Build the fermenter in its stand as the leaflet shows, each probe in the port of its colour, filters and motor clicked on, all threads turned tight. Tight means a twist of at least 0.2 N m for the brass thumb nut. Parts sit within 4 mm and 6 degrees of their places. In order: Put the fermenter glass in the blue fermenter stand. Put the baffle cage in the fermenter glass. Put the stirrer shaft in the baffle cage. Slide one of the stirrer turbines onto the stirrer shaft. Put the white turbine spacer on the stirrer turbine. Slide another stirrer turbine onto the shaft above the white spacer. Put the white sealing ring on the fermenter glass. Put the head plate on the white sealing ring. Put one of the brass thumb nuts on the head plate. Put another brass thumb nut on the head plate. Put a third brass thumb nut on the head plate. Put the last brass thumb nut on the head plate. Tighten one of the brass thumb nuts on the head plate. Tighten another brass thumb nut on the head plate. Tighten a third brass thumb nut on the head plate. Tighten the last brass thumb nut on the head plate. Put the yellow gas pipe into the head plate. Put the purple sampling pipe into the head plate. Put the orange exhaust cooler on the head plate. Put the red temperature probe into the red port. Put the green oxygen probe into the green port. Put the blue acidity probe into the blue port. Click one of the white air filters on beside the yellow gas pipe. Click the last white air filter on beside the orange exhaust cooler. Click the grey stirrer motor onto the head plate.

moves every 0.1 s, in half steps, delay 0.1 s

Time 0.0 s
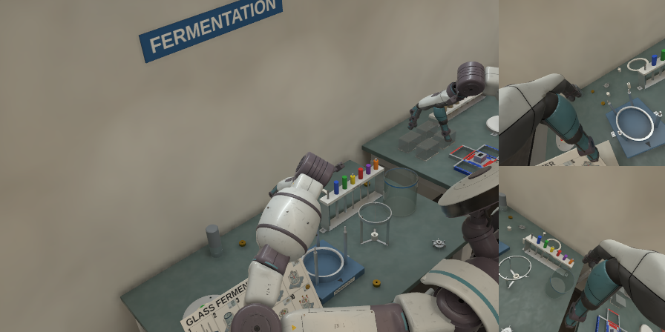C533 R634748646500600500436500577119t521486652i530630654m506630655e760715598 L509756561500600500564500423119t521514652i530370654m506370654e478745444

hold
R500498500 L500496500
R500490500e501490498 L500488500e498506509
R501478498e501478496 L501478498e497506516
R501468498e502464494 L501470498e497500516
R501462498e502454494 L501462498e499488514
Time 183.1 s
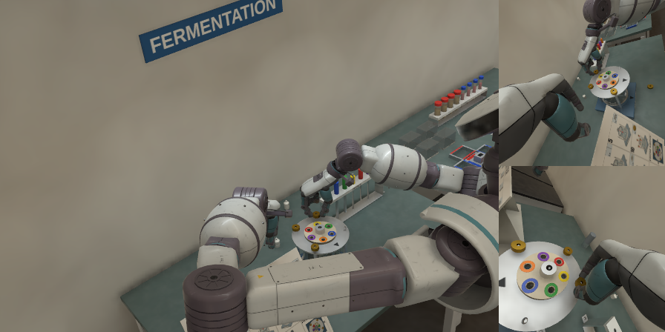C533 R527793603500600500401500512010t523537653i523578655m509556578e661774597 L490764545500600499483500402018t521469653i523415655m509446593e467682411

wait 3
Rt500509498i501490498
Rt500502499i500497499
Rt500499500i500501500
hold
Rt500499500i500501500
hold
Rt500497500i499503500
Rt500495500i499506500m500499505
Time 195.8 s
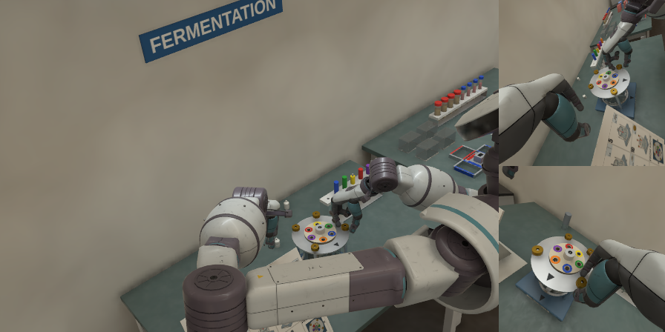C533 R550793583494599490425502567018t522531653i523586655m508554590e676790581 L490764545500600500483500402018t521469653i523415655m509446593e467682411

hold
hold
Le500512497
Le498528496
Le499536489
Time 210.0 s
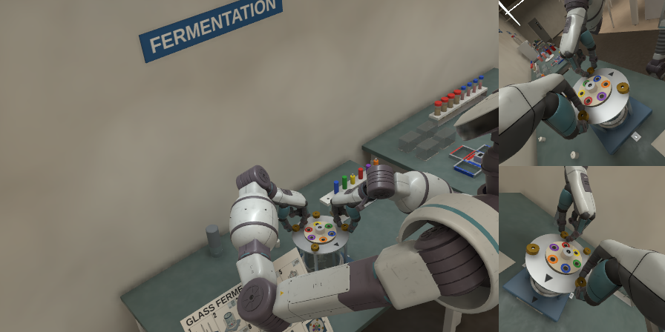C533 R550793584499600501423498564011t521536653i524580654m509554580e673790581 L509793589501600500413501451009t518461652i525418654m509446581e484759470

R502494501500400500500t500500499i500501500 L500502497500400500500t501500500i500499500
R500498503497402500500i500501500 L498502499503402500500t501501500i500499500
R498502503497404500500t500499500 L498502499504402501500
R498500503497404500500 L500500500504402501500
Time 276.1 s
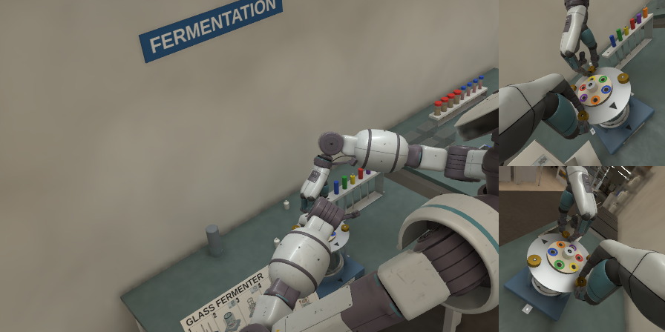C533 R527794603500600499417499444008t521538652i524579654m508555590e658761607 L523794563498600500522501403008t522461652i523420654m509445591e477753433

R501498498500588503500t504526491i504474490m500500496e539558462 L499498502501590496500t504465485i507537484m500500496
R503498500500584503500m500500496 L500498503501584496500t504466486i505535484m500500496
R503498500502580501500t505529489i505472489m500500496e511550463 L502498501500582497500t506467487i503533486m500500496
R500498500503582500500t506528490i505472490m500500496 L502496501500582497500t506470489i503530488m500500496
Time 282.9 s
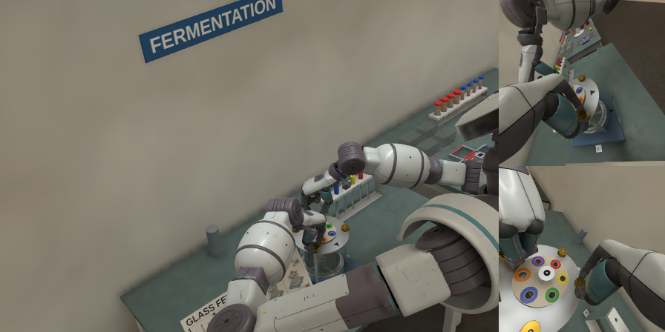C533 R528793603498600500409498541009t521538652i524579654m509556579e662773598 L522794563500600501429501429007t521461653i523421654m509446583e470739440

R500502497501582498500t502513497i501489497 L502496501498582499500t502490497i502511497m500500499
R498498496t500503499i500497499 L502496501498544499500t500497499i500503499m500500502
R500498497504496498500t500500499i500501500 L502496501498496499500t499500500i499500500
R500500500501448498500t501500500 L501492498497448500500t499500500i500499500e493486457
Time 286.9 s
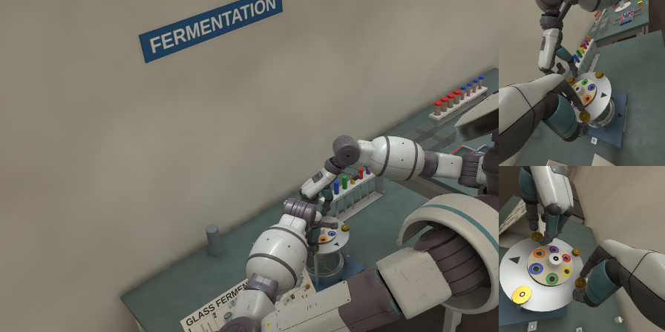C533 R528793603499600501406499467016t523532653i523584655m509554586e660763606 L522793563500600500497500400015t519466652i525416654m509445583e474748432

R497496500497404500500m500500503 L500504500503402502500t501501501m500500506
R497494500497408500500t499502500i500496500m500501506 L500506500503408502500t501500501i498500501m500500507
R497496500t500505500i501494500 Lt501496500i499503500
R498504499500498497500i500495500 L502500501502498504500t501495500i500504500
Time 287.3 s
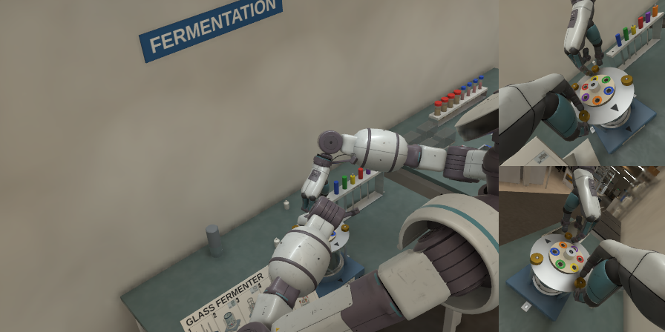C533 R527793603498600499443498418014t521533653i523582655m509554591e647757607 L522794562500600501556501417015t521467653i523416655m509446592e481761440

R501506498500552497500t500504499i501494498 L502498501500550503500t501495499i501506499m499500500
R504502498500584500500t501512497i502486496m500500497 L502498501499584502500t502481495i503519495m500500497e466434446
R504500498499594502500t502517495i503482494m500499496 L499498502500594500500t503468488i505531488m500501496
R503498500499590502500t504521494i504478493 L499496502501592498500t503468487i506534485m501500496
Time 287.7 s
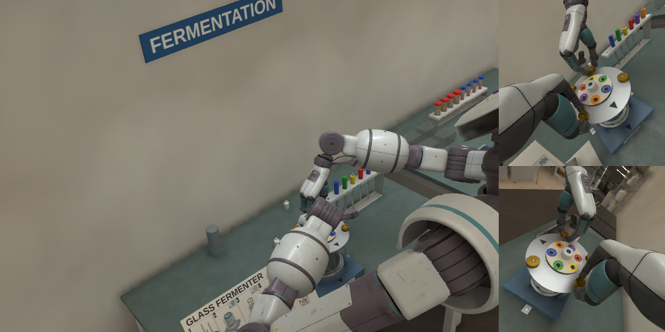C533 R527793603499600500416499445009t520537653i524578655m509555591e658761606 L522794563498600500521501402007t522461653i523421655m508446591e476751433

R501498498499586502500t505522493i504477492m500500496 L499498502501586496500t503469488i506533487m500500496
R501498498502582501500m500500496 L499496502501582496500t503472490i506530489m500500496
R502498497502582501500t505519494i502480493m500500496 L502496501501580496500t503475491i504527490m500500496
R502498497502582501500t505517495i502482494m500500496 L502496501500582497500t503480493i501523492m500500496
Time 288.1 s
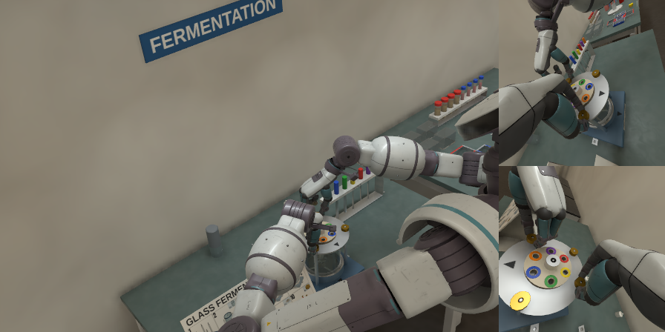C533 R527793603499600500400499502008t520538652i525578655m509554586e665767603 L522794563499600501462501407006t520460652i529421655m509446586e472742433

R501498496502582501500t505516496i502483495m500500496 L503496500500584497500t505485496i498518494m500500496
R501498496503586500500t505515496i502484495m500500496 L502496501497588498500t505488497i501515496m500500496
R501498496503594500500t505514496 L502496501497594498500t503490498i501512497m500500497
R501496496503574500500t502507498i501492498m500500499 L503496500498572499500t501495499i500506499m500500499
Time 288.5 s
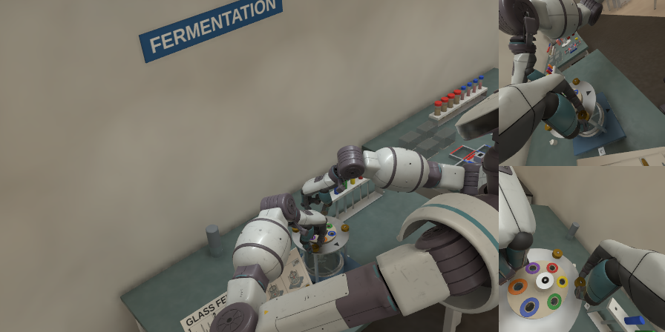C533 R528793603499600500418499558008t521537653i524578655m509554581e658776596 L522794564501600501416501445008t521461653i524420655m509446581e472742445

R500494497503530500500t499500500i501500500m500500502 L501496498498530499500t499499500i501500500m500500502
R500494497503480500500i500501500 L500496497499478502500t499499500i500499500
R500498497501438498500t500500499 L500494497499438502500t499500499e490486444
R501502498500418500500t500500499i500501500 L501492496502416501500t500500499i500500499
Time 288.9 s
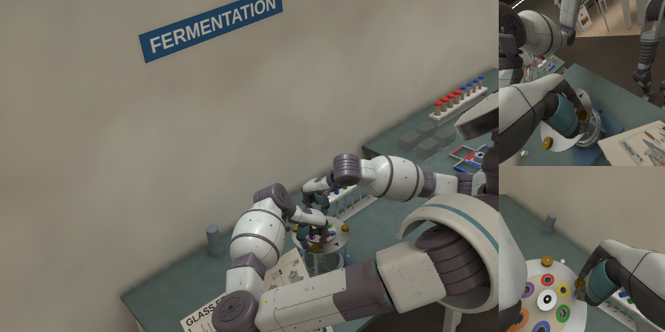C533 R527793603499600501425498566011t520535653i524580655m509554582e659775596 L522794564501600500411501454010t520463653i523418655m509446582e471741444

R500502503500414500500t500499500 L500494497503412500500t500501499i500500499
R500500503499418502500t500498500i500501499 L498498499503416500500t500503500i500498500
R498498503497418500500i500501499 L498500499503418500500i500498500
R499500502497420500500i500501500 L500500500503418502500t500501500
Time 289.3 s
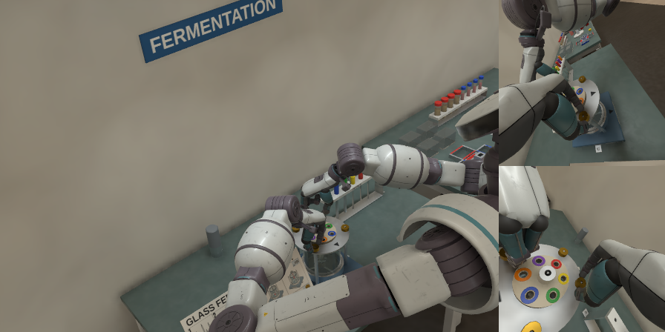C533 R528793603499600502401499514013t520534652i524581654m509554582e664767603 L522793563501600500452500413013t520464652i523416655m509446582e471741433

R499498502497418500500 L501498498503418502500t500501500m500500501
R500500503497416500500t501500501i499501501m500500505 L500498500503414502500t501502500i500501500m500500505
R499498502497412500500t501499501i499501500m500500507 L501500498504410501500m500500507
R497498500497404500500m500500508 L502504501503404502500m500500507
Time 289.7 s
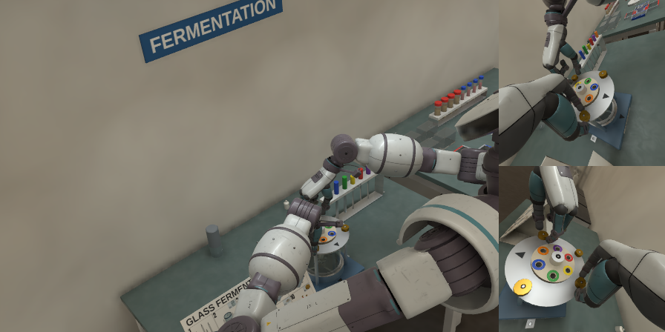C533 R528793603498600501410499457015t520533653i523583655m509554585e659760607 L522793563500600500508500400014t520466652i523416655m509446585e474748433

R497492500498402499500 L503508500503402502500t501501501m500501504
R497492500498428499500t501500500 L502504501502428504500m500500503e528552555
R497494500m500500502 L502500501502466504500
Lm500499502
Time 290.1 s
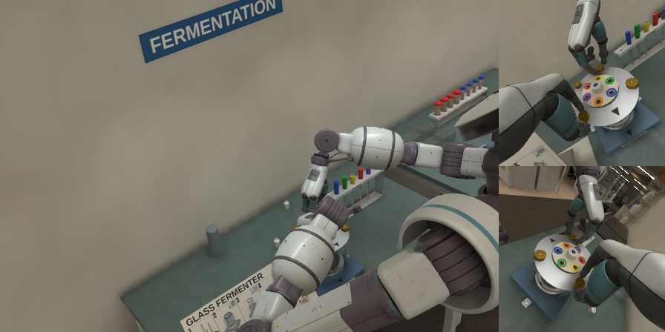C533 R527793603498600499446498416015t521533653i523583655m509554591e646755608 L522794563499600501560501420015t521468653i523417655m509446591e480758442

Li499500500
L501500498
hold
R500502500498502499500t500503500i500498500 L499500502500504500500t500496500i500502500
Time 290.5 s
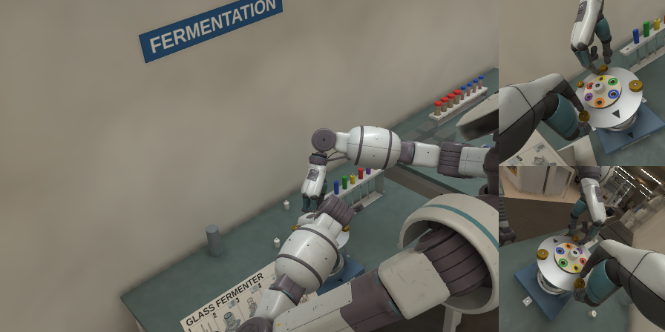C533 R527792603499600499447498415015t521533653i523583655m509554593e646755608 L523794562498600502560502420016t521468653i523416655m509446593e480759442

R500506500498508499500t500502500i500499500 L500500503498510499500t500495500i501505500
R502508501500528500500t501515496i502486496m500500498 L502498501498528499500t500497500i500502500
R502506501500562500500t500501500i500498500m500501500 L500500500498562499500t501485496i502514496m500500498
R503502500500586500500t500505499i500496499 L497500500501588498500t503476492i504523492m500501496
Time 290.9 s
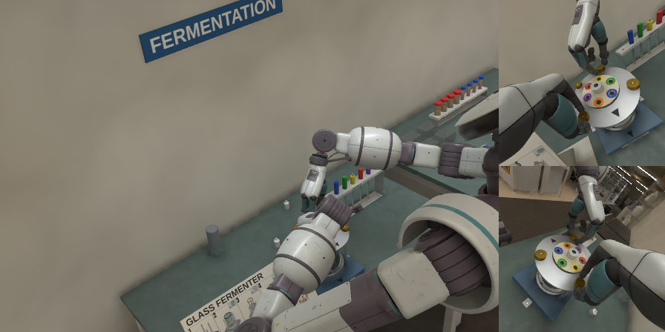C533 R527793603499600499436498423009t521537652i524579654m509554592e651757608 L523794563499600501549501413011t521464654i523419655m509446593e477755438

R503502500500592500500t503521494i503479494m500500498 L497498500501594498500t502474491i504525491
R501500498502590501500t505538485i507463484m500499496e555552474 L499496502501590496500t502472490i505528490m500500496e471436472
R501500498500586503500t507541482i508460481e538562464 L499498502501586496500i505529489m500500496
R501500498500582503500t506539484i507463483m500500496 L499496502501582496500i505528489m500500496
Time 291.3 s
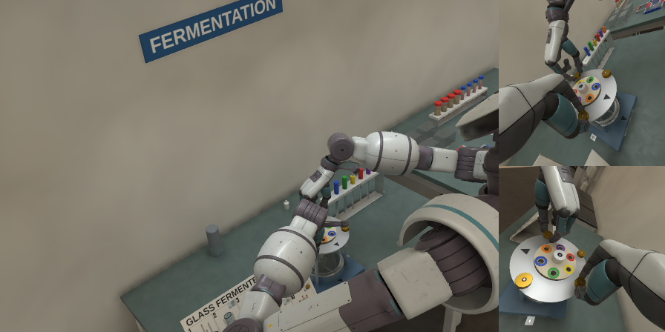C533 R527794603500600499403499476007t520538652i524577654m509554589e662766604 L522794563499600501487501401007t522461653i524421654m509446588e472743432

R503500500502580501500t507534487i506468487m500500496 L499496502500580497500t503476492i504524492m500500496
R501500498503580500500t506529490i504473490m500500496 L500496503500580497500t503479493i504522493m500500496
R501500498503582500500t506523493i504478493m500500496 L500496503500582497500t502481494i503520494m500500496
R501502498503586500500t505516495i503484495m500500496 L502498501500586497500t501483494i502518494m500500496
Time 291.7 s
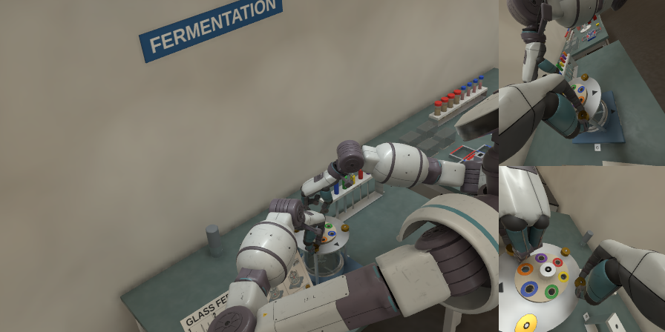C533 R528793603499600499405499532007t520538653i523578654m509554584e662774598 L522794563500600502436501423007t522461653i524421654m509446583e470739438

R501502498503592500500t504511497i502489497 L502496501498592499500t501485495i502516495
R500498497503570500500t501505499i500495499m500500499 L502496501498570499500t500493498i501508498m500499500
R500496497503526500500t499500500i499500500m500500502 L502496501497526498500t501500500i501500500m500500502
R500498497501474498500 L501494498497474500500i500499500
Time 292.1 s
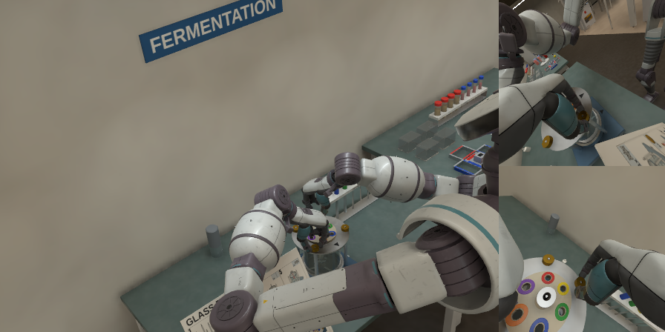C533 R528793603498600500434499575009t520537653i524579655m509554581e654780592 L523794564502600501406502466008t522462653i523421654m509446580e471741449

R500500500501436498500t501501500i500501500m500500502 L500492497499434502500t499500500i500499500e493484444
R502502501500416500500t501500500 L500490497499414502500
R502502504499414502500t500499499i500501499 L500494497500412500500t500501500i500499500
R500502503499418502500t499498499i499502499 L501502498502416501500t501502500i500498500e511524443
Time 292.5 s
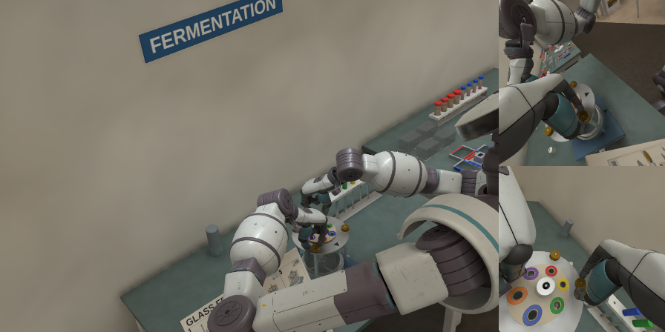C533 R528793603499600501408499539011t521536653i523581655m509554584e662773598 L522792563501600500430501429010t521463653i523418655m509446582e470738438

R498502503497420500500 L498504499502420501500
R499500502497418500500i500502500 L498502499503420500500i500499500m500500501
R499498502497418500500t501498501m500500503 L498498499503418502500t500502500i500501500m500500503
R499498502496414502500t501499501i500500501m500500507 L502500497503414502500i500501500m500500507
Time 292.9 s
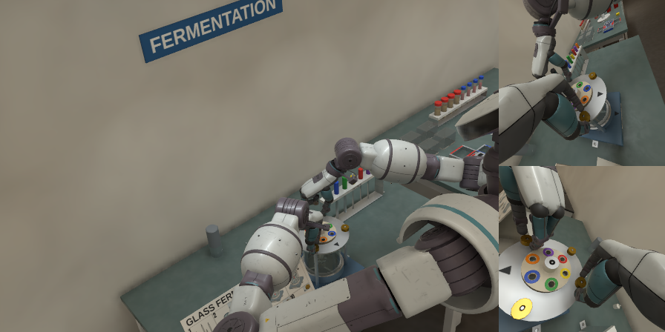C533 R527794603499600501401499483015t520534652i523583654m509554584e662765604 L522793563501600500479501402013t522465653i523417655m509446582e473744431

R499498502497410500500m499500507 L503500500503410502500m500500508
R499496502497404500500t501500500m500500503 L503504500502404501500
R497494500498406499500t501502500i500499500m500501503 L503508500500402503500t500499500i500501500m499499505
R497496500498440499500t500505500i500495500 L501506498502438504500t500496500i500504500
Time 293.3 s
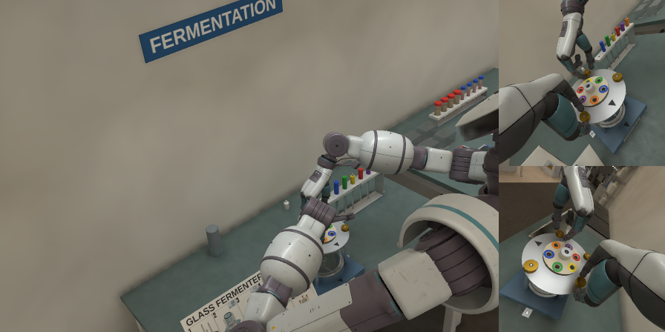C533 R527793603498600499431498428015t521533653i523583655m509554590e649758607 L523793563501600501541500409014t522467653i523417655m509446590e479757438

R498502499498488499500t501509498i501490498m500500501 L500502500502488504500t500491498i501509498m500500501
R501504498498542499500t501500500i500498500m500500501 L500498500500542503500t502476493i504524492m500500496
R504502498500580497500t500501500i500497500 L502498501499580502500t504465487i506533486
R504502498500592500500t502512497i502488497m500500498 L502498501500594500500t504464486i506535485m500500496
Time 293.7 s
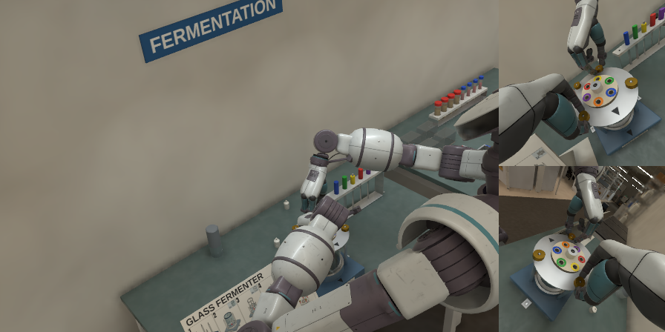C533 R527793603499600499429498429011t521535653i523580655m509554593e653760607 L522794563499600501540501408008t522462652i524422654m508446590e477754435

R503500500502590501500t502523493i504476492m500499496 L502498501500592497500t504466486m500500496e468432466
R503500500500586503500t503525492i504475491 L502498501500586497500t504469488i506532487m500500496
R503500500500584503500t503520494i504479493m500500496 L502498501501584496500t505473490i505529489m500500496
R503498500502582501500t502517495i503483494m500500496 L503498500501582496500t505478493i504524492m500500496
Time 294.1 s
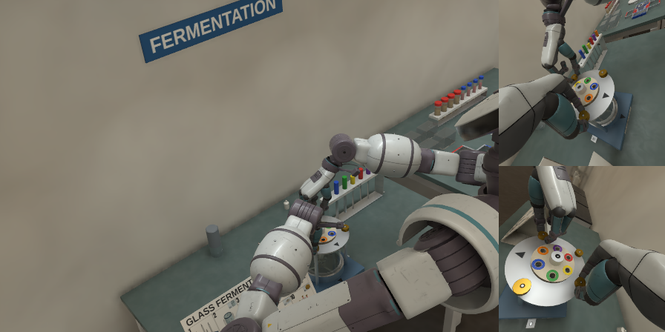C533 R527794603499600499401499484008t521538653i523578655m509553589e664765604 L522794563499600501478501402006t520460652i523422654m508445585e472743432

R501500498503580500500t502514496i502485495m500500496 L503498500500580497500t505483495i503519494m500500496
R501500498503580500500t502513497i501486496m500500496 L504498501498580496500t505487496i500516494m500500496
R501498498502584501500i502486496m500500496 L504498501497584498500t504491497i501513496m500499497
R501500498503590500500t502515496i502485495m500500496 L503498500498590499500t504491498i501512497
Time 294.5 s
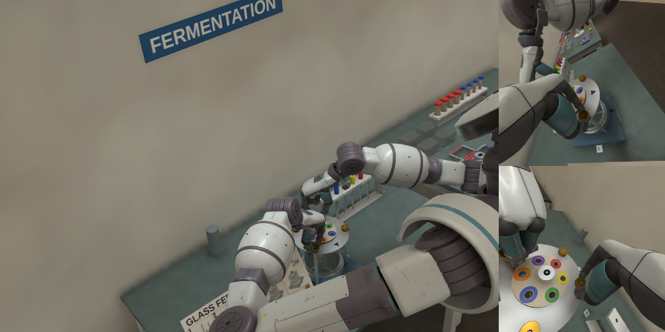C533 R528794603499600500408499540008t521537653i523578655m509554584e662773598 L522794564501600501429502429007t520461652i523421654m509445580e471741440

R501498498503582500500t501510497i501490497m500500498 L504496498498582499500t502494499i501508498
R500496497503544500500t500502499i500498499m500500502 L504496498498544499500t500498500i500502500m500501501
R501494498503496500500t501500500i500501500 L502496497497496500500t499500500i500500499
R501496498501450498500t501500500 L501494496499448502500i500499500
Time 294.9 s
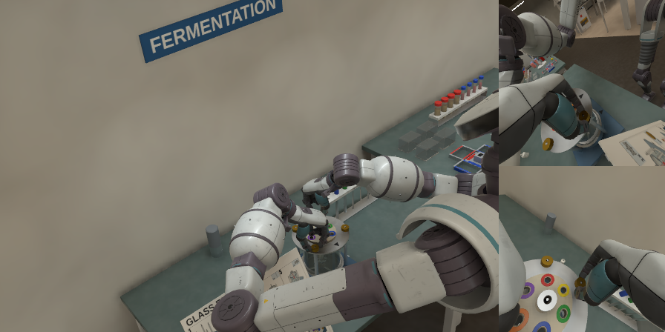C533 R527793603498600500433499574010t520535653i523578654m509554582e656777594 L523794564502600501406502465010t520463653i523420655m509445580e471742448

R503500500501420498500t501500500i500501500 L500492497499420502500t500500499i500499500e491484430
R502502501500412500500i500501500 L500494497500412500500i500499500
R500502503499416502500t500498500i500502500 L498498499502414501500t501501500i500499500
R498502503496420502500 L498502499502416501500
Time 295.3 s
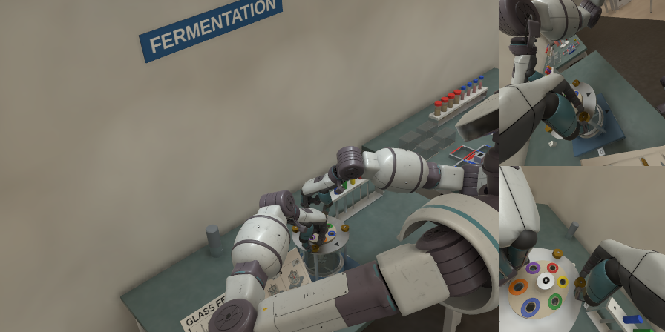C533 R528793603499600501405499531012t522535653i523581655m509554584e664769601 L523793563501600500436501423011t520463652i523418654m509446580e470739436

R499500502497420500500t500499500 L498500499504420501500
R499498502497422500500i500501500m500500504 L498500499504420501500
R500498500497418500500t500499500m500500506 L500500497503418502500t500501500m500500502
R499500502497414500500m500500503 L500498500503412502500t500502500m500500503
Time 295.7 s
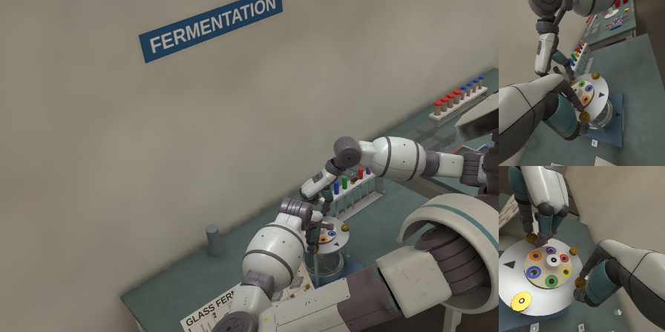C533 R528794603499600500403499477014t521534653i523583655m509554586e662762606 L522793563501600500486501401012t520465653i523417655m509446580e472744431

R497498500497408500500m500500503 L502500501503406502500m500500503
R497494500497402500500m499500503 L500504500503400502500
R497492500497418500500t500502500i500497500m499501504 L501506498502418504500t501498501i500502500m500500510e530558559
R497498500498462499500t500504500i500496500 L500502500502462504500t501498500
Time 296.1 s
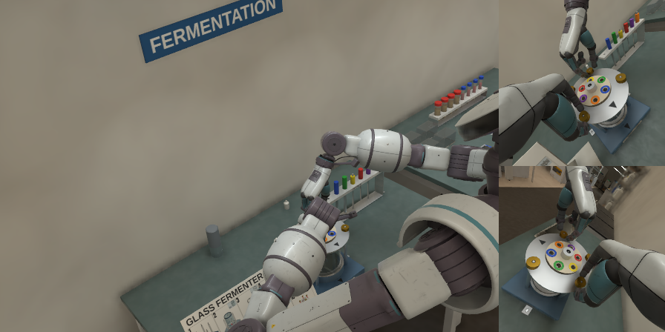C533 R527793603498600499437498423015t521533653i523583655m509554591e648757608 L523794562501600501549500413014t520466653i523417655m509446584e478757440

R498506499500514497500i500496500 L500498503500514503500t502484496i502516496m500500505
R502506497500562497500i500497499 L502498501500562500500t504468489i505531488m500500497
R504500498500588500500t501513496i502485495m500500498 L500496500500588500500t506459482i508540481
R503498500502594501500t503527491i504473490m500500496 L499496502501594498500t506461483i508539482m500500496e469430456
